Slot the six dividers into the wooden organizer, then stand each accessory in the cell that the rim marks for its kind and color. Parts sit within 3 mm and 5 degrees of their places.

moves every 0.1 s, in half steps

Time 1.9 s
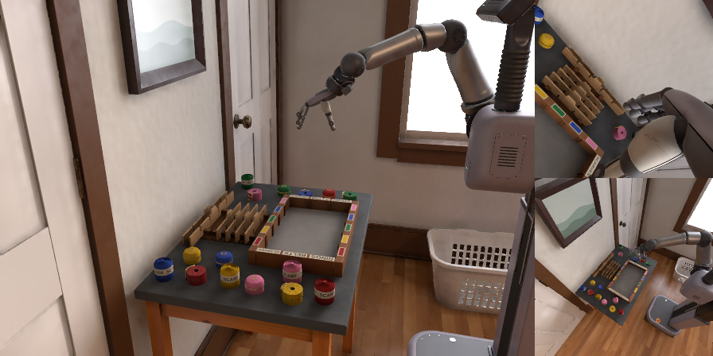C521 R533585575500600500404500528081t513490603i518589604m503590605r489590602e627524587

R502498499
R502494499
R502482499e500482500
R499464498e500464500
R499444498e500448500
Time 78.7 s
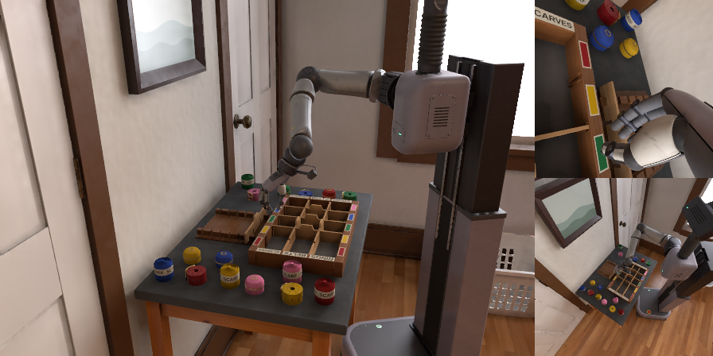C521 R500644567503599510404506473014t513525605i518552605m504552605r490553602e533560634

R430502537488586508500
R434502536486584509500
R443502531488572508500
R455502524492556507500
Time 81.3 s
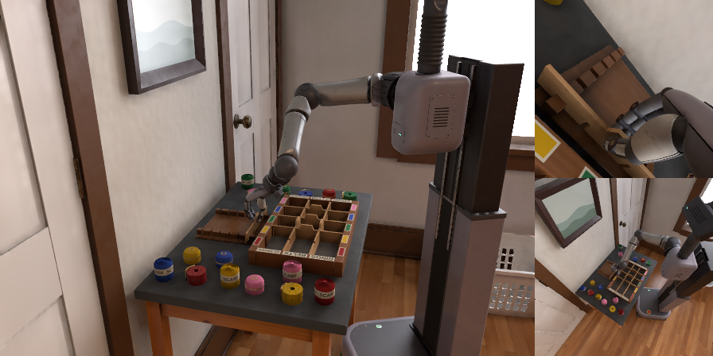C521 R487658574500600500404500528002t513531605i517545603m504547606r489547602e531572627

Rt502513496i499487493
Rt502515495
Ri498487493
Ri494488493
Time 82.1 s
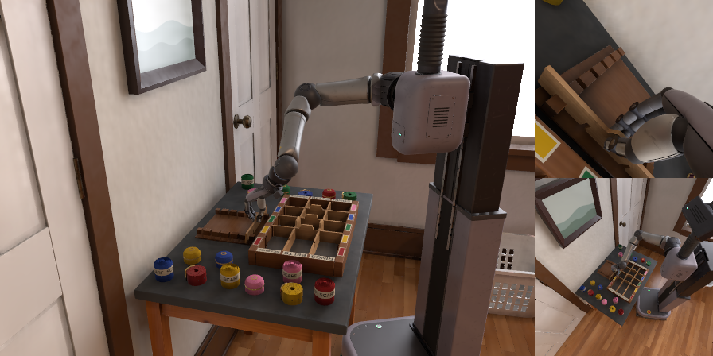C521 R487657574500600500404500529001t512531605i517543603m504546606r489547602e531572627

R502440499
R502422499
R500414500
R501424497
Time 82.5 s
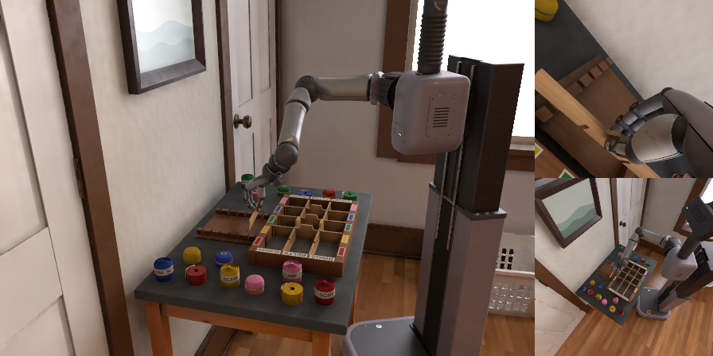C521 R486647574500600500404500529001t512531605i517543602m504546606r489547602e531566630

R501448497
hold
hold
hold
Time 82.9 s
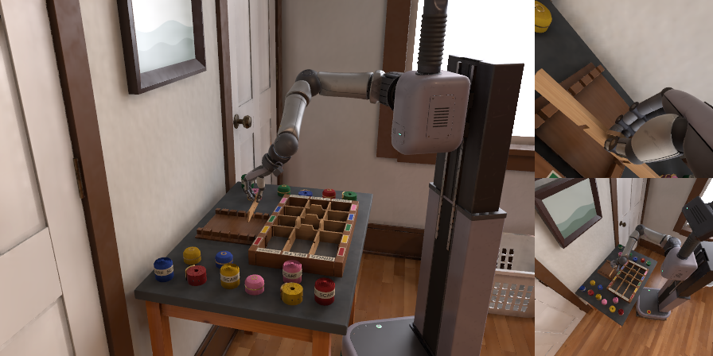C521 R486640574500600500404500529001t512531605i517543602m504546606r489547602e532562631

hold
R514498487502484499500e502504506
R526498472504466499500
R545498453508444497500
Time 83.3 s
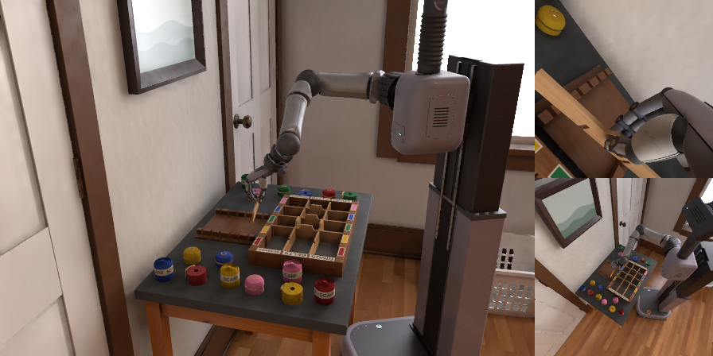C521 R489640571501600501402501518001t512531605i517543602m504546606r489547602e532562632

R557496438509426497500
R568496428509414495500
R573498424509408495500
R573498424510406492500e495482487
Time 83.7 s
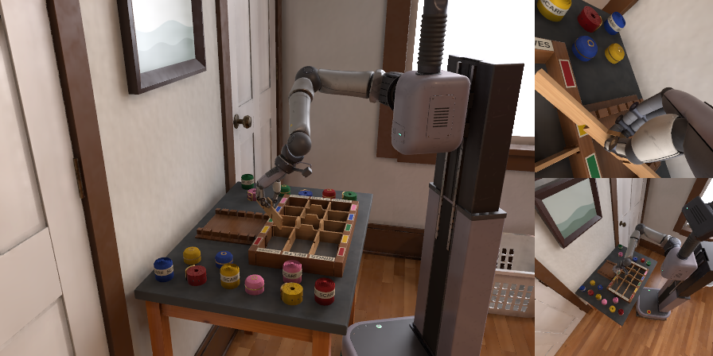C521 R499640560501600507404503471001t512531605i517543602m504546606r489547602e532560630

R573498424511406494500
R571496424511406494500
R572498422509408495500
R574504421508410493500
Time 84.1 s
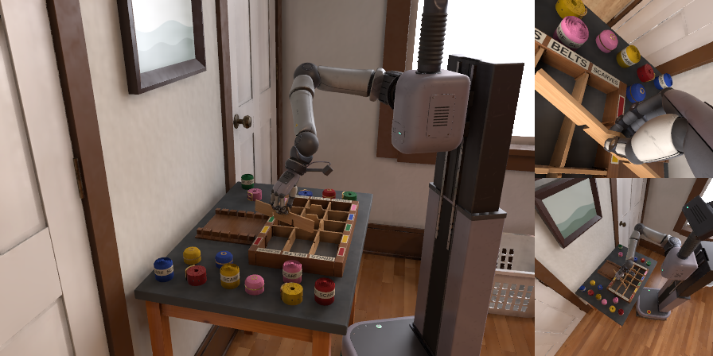C521 R511640548499599513432509427001t512531605i517543602m504546606r489547602e530556625

R576510421509418495500
R567520430507440495500
R553526446503464497500
R533522467501482497500
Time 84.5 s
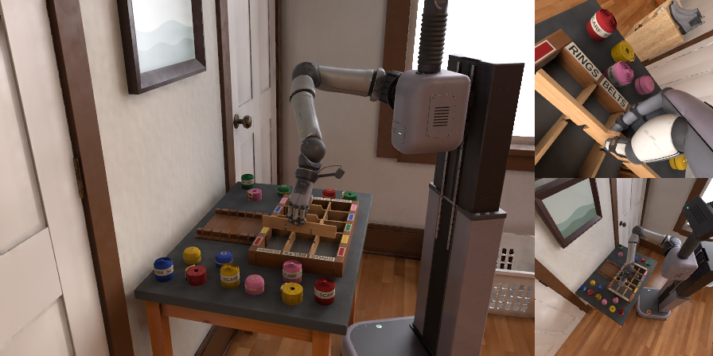C521 R521643537497599516459514410001t512531605i517543602m504547606r489547602e528554615

hold
R506504494500498500500
hold
hold
R502498499
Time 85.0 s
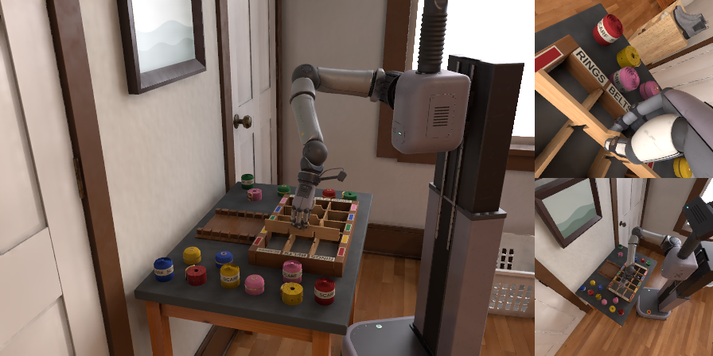C521 R522644536497599516461514409001t512531605i517542602m504546606r489547602e528555612

hold
R500500500
R499502498503502501500
R499508498
R501514497
R502518499501500504500
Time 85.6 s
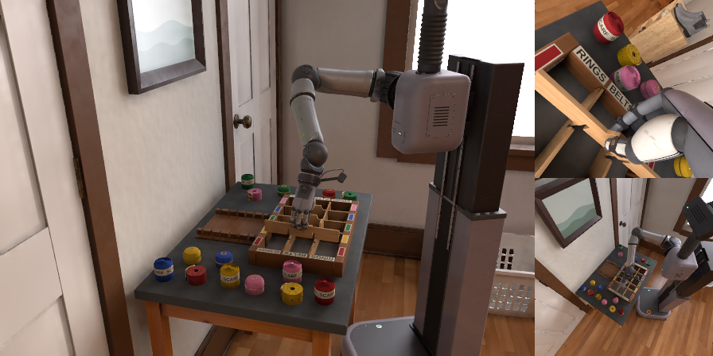C521 R522645536497598517460515409001t512531605i517542602m504546606r489547602e528556612

R502522499
R504522499500500506500
R506518498502500506500
R508512497
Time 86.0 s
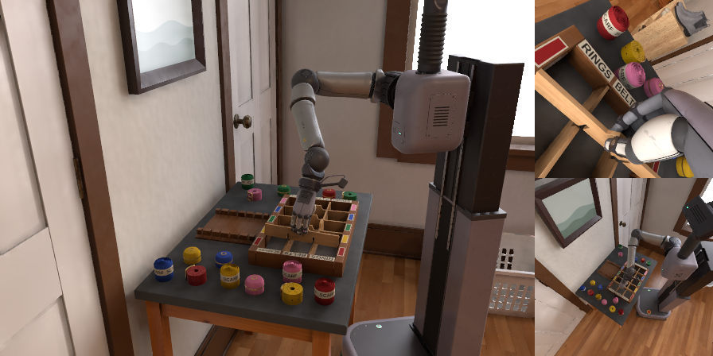C521 R522649536494598518460514409001t512531605i517542602m504547606r489547602e527559611

R508506497500500500500
R506504498499500496500
R502506499497500492500
R500510500496500489500
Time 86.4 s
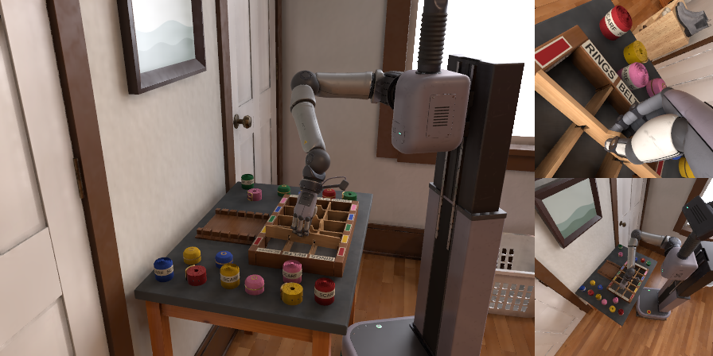C521 R523650536495598517460514409001t512531605i517542602m504547606r489547602e527560611

R500510500496500489500
hold
hold
hold
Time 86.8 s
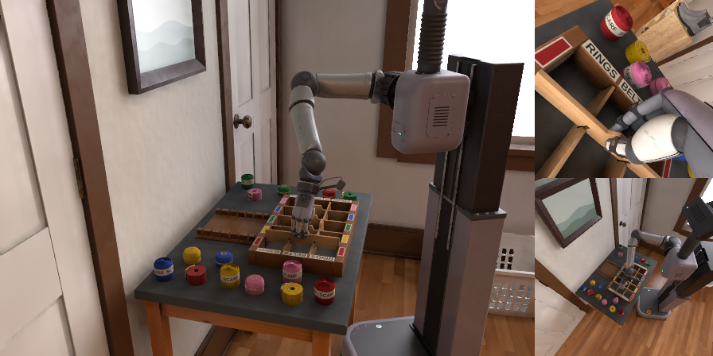C521 R522651536500599516461514409001t511531605i517542602m504547606r489547602e527561611

hold
R502502499501500496500
R499506498499500492500
R496504499
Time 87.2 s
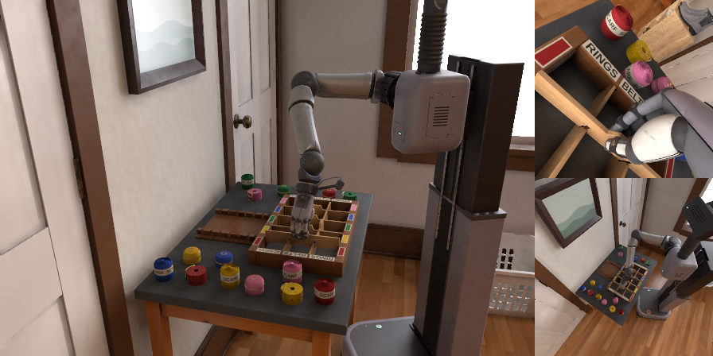C521 R522652536503599515461515409001t511531605i517542602m504547606r489547602e527560611

R496504499
R498504501501500504500
R500508500501500508500
R502510499502500512500
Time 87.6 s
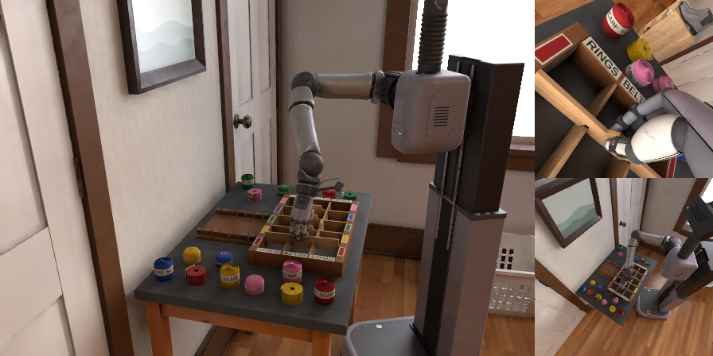C521 R522653536501599516461515409001t512531605i517542602m504547606r489547602e527561611

R504510499502500512500
R506506498
R506504498
R506504498499500498500
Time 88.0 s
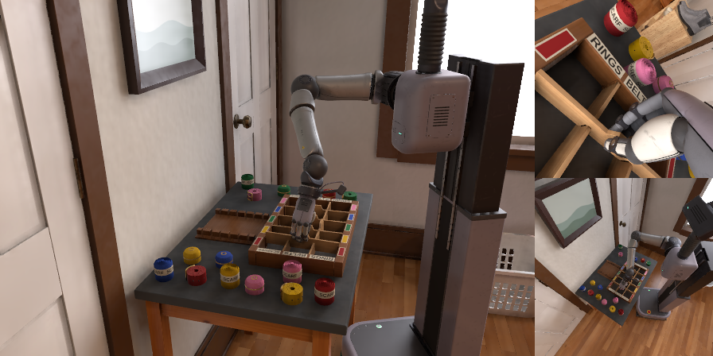C521 R522654536497599517460514409001t512531605i517542602m504547606r489547602e527563610

R503508497498500494500
R501510497497500492500
R500510500499500492500
R500508500
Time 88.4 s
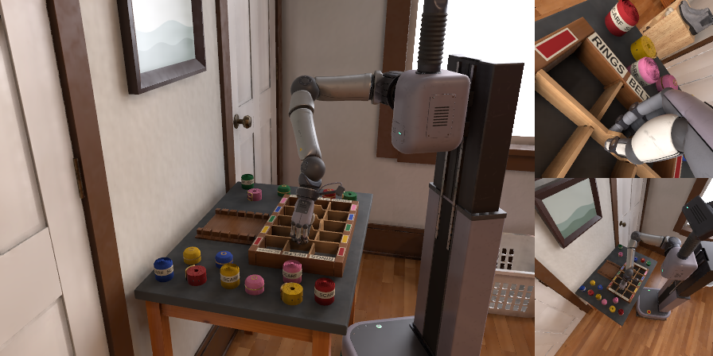C521 R522656536501599516461515409001t511531605i517542602m504547606r489547602e527564610

R500508500
R501508497501500502500
R502510499
hold
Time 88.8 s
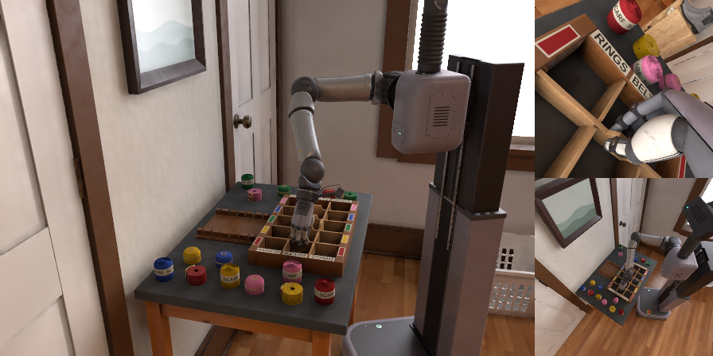C521 R522657536501599516461515409001t512531605i517542602m504547606r489547602e527565610

R500504500501500502500
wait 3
R500500500t502508498i500497499
Rt500501500i500500501
R500498500t500499500i500501500m500502500r500502500
R500494500t500498500i500502500m500503500r500503500
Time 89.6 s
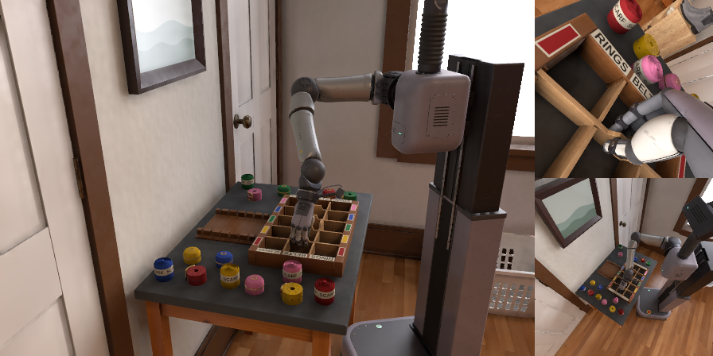C521 R522658536500599516461515409004t511529605i518544603m504547606r489548602e527565610

R502482499t500497499i500503499m500505500r500505500
R502466499t500496500i500504500m500504500r500504500
R502442499t500496500m500504500r500504500e502462512
R500426506t501498500i500503502r500502500
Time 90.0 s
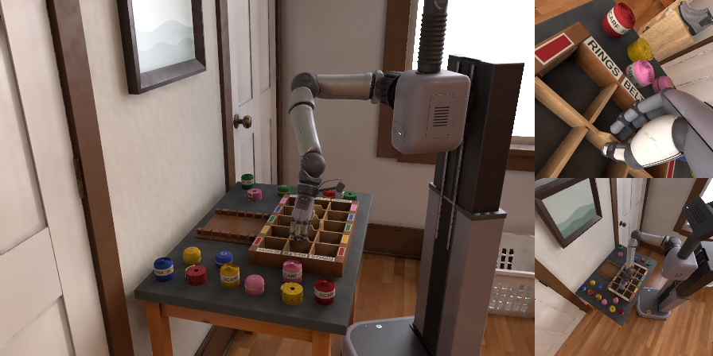C521 R522652536500599516461515409012t511525605i518548603m504552606r489553602e527562611

R501432538498500501500i500503502
R497450577496500501500i500503502
R481474610494500500500t501501499i500503501m500500499
R464490627491500499500t500501500
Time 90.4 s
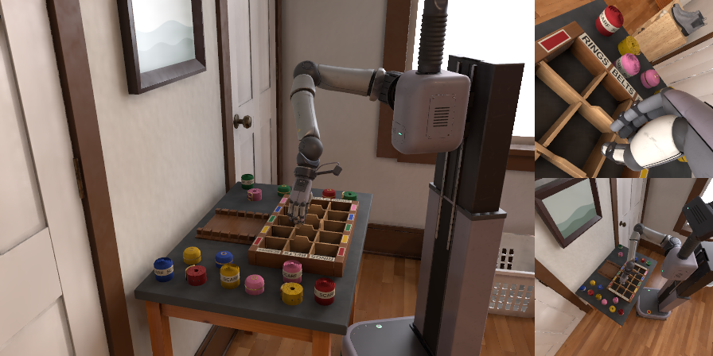C521 R520644548500599514461512409014t512526604i518551605m504553605r489553602e530554622

R450498630489500500500
R444500632489502500500
R449502632489502500500
R455504632489500500500
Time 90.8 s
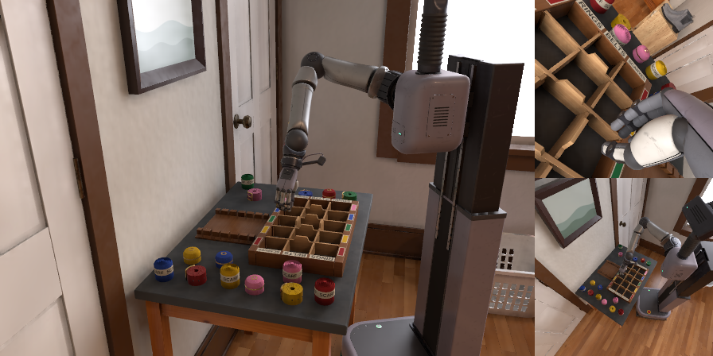C521 R512644570501600507461507408014t512526605i518552605m504553605r489553602e537549638

R469504636490500501500
R481500640491502503500
R505498642492504503500
R532498639
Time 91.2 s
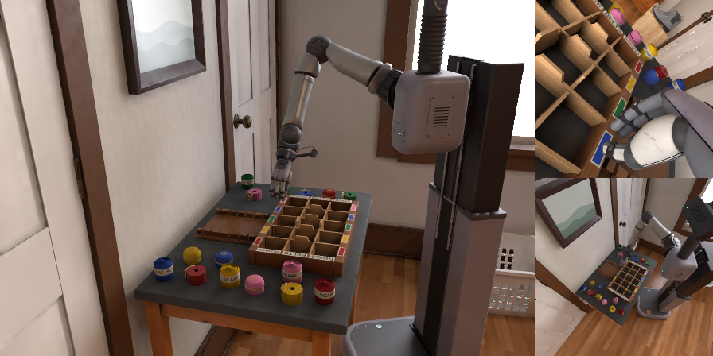C521 R509645592500600501460501408014t512526605i518552605m504553605r489553602e541536637

R562500629
R583502617498500501500e560484570
R598502606e569488576
R608502596e573490570
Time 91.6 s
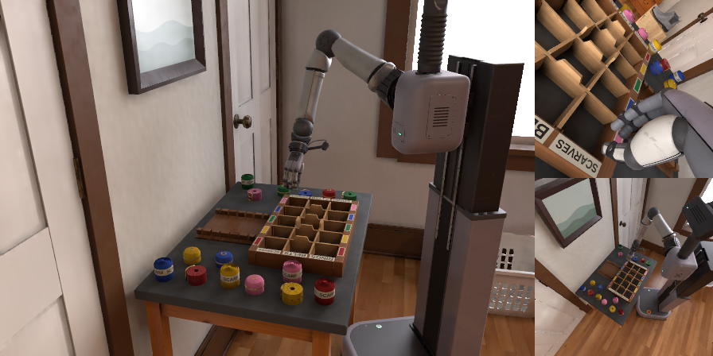C521 R522645612499600500460500408014t512526605i518552605m504553605r489553602e550532647

R613502588499500498500e570486556
R614502585
R612502584
R607502583
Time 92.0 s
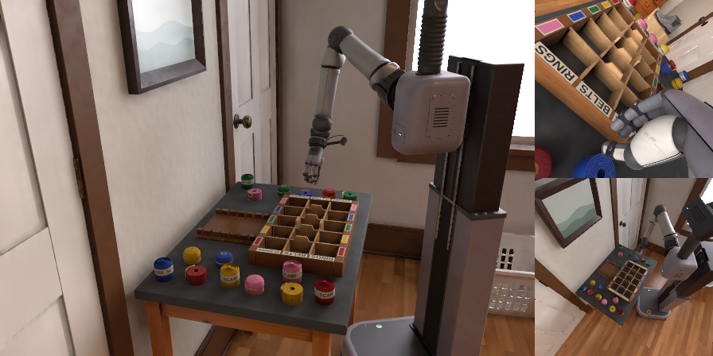C521 R540646626499600499460499409014t512526605i518552605m504553605r489553602e561530655

R590502570
R569502552
R542500530
R520500514e509498507
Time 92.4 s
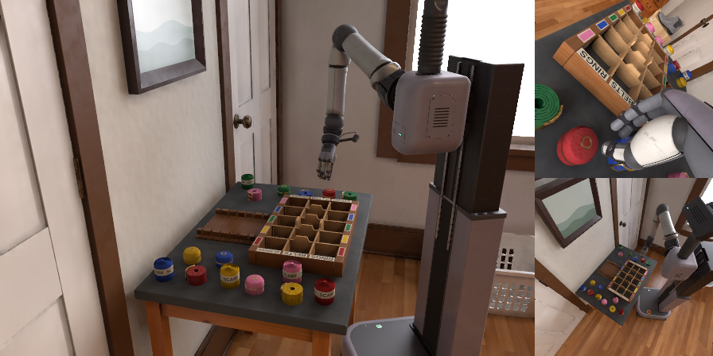C521 R551646635499600500460499409014t512526605i518552605m504553605r489553602e565529657

Re506500506
hold
hold
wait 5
R499500498t500499500i500502501m500499500
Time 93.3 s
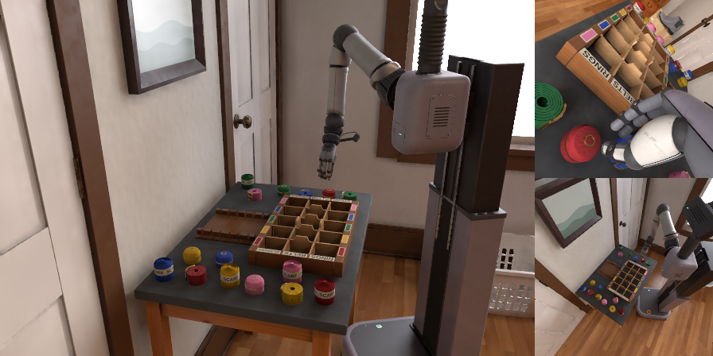C521 R551646635500600500460500408014t512526605i518552605m504553605r489553602e565529657

Rt500491501i499511502m500494497r501496498
Rt500478502i498524502m501485481r502485486
Rt500469500i496531499m501484466r503478469
R499498498t501472497i496526496m502492466r501485463
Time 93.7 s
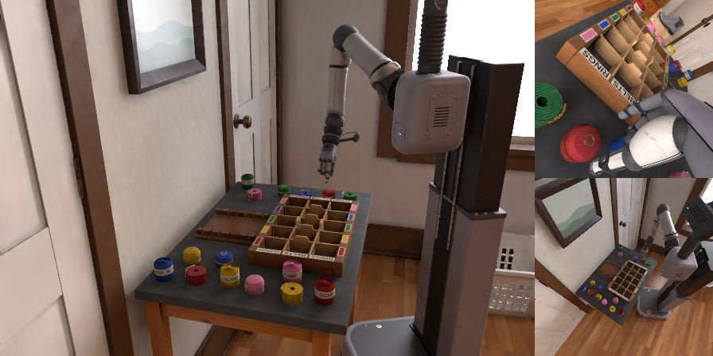C521 R551646635500600500460500408043t512502606i515580607m505536579r491534581e565529657

Rm501498479r501495471
Rm500499491r500501482
Rt500496499m500500495
hold
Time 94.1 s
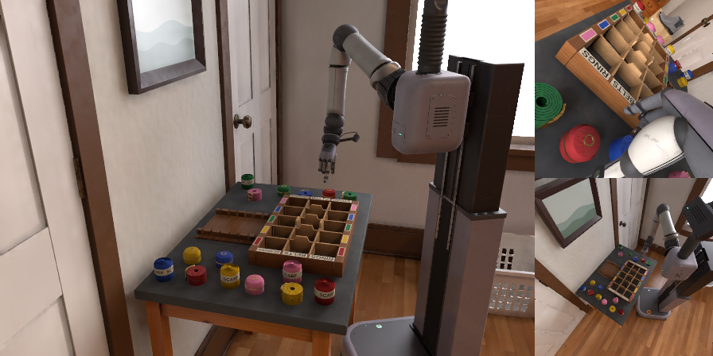C521 R551646635500600500460500408059t513490603i513585605m505536564r491533556e565529657

hold
hold
R501516496t500507501i500495500
R502532493t500512501i500495500
R502546493t500508501i500497500
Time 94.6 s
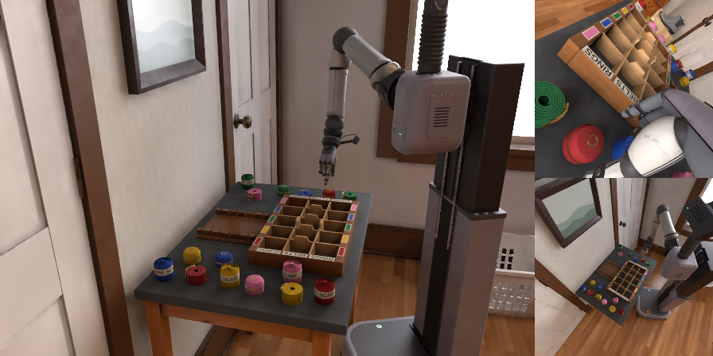C521 R551649635500600500460500408048t513498604i513578607m505537563r491533556e565531659

R502550493t500506500i500501499
R502550495t500503500i500503498
R501550497
R501546497t500505500i500502499m500500499r500501499
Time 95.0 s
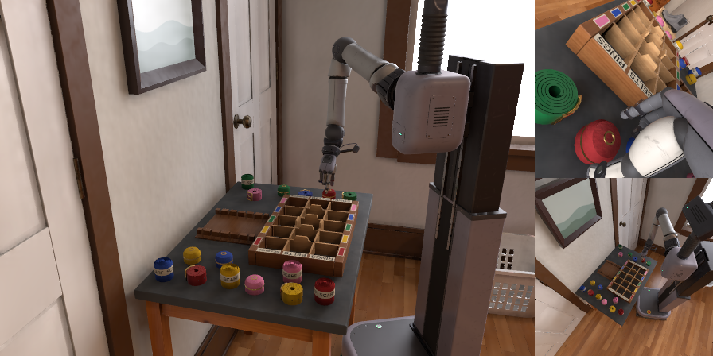C521 R552658634500600500460500408043t513502604i513577607m505537563r491533556e566540664

R499542498502502499500t500501500i500505498m500499500r500501500
R499528498i500504498
Ri500504498
Ri500503498
